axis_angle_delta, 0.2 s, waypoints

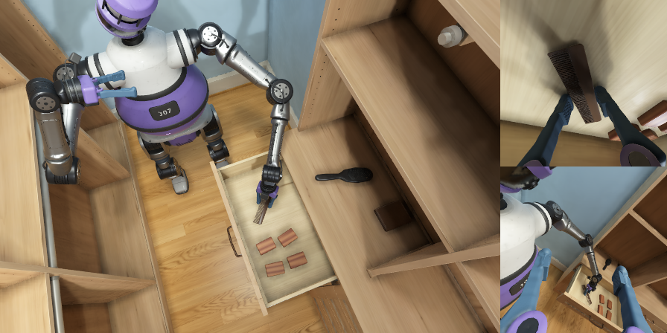R 281 -45 1400, -13 93 -36, 92 24 30, 100. L 596 273 785, 23 -20 -95, 66 75 0, 37. Camera 945 117 2107, -37 11 -92, 35 94 -3

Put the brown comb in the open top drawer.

right position: 0.0 0.0 0.0
left position: 0.0 0.0 1.0; gripper: 3.5
